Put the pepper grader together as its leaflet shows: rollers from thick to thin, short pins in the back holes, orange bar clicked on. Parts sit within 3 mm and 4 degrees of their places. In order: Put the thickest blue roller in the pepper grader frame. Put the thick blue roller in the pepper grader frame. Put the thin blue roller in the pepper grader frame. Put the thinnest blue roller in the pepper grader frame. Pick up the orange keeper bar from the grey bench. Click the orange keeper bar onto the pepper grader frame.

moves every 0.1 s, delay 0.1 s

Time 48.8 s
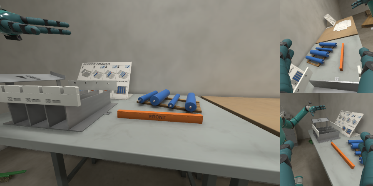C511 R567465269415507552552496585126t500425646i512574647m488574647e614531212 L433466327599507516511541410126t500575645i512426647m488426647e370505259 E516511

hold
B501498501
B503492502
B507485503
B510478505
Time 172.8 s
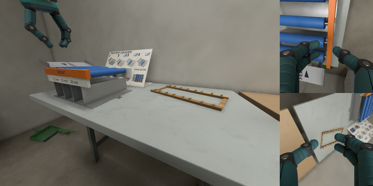C517 R587458248459573554438434542031t500475645i512524646m488523647e629476178 L424480342498597525452521415025t500521645i512479646m488479647e373454285 E534517

L502484494511500504500e498494493
L501490497507500503500e499492494
L501495499
L500498499501500500500
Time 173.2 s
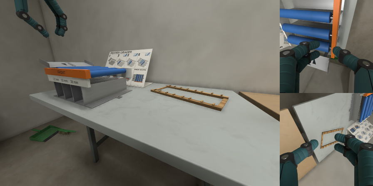C517 R587458248459573554438434542031t500475645i512524646m488523647e629476178 L425473340492591542451533419025t500521645i512479646m488479647e372453282 E534517

L500500500
hold
hold
hold
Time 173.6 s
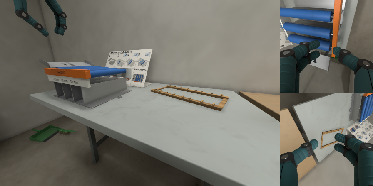C517 R587458248459574554438434542031t500475645i512524646m488523647e629476178 L425472339492590543451533420025t500521645i512479646m488479647e372453282 E534517

hold
hold
hold
hold
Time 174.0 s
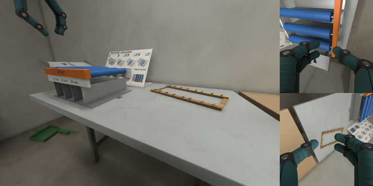C517 R587458248459574554438434542031t500475645i512524646m488523647e629476178 L425472340492590542451533420025t500521645i512479646m488479647e372453282 E534517

hold
hold
hold
hold
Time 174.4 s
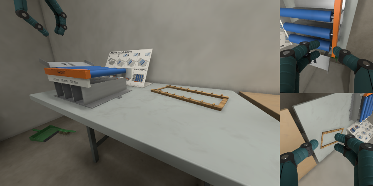C517 R587458248459574554438434542031t500475645i512524646m488523647e629476178 L425472340492590542451533420025t500521645i512479646m488479647e372453282 E534517

done
